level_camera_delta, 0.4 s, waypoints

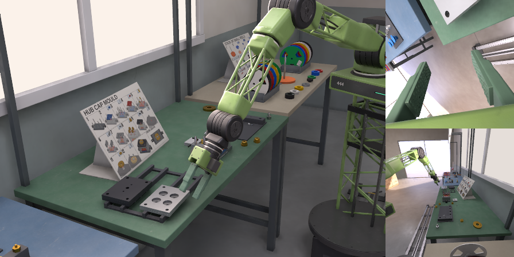R -22 687 1180, -48 75 -45, 55 66 52, 63. Base. Camera 788, -1 37 93, 100 2 0

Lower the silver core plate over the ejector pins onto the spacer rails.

R494501500488506513500 B500500500
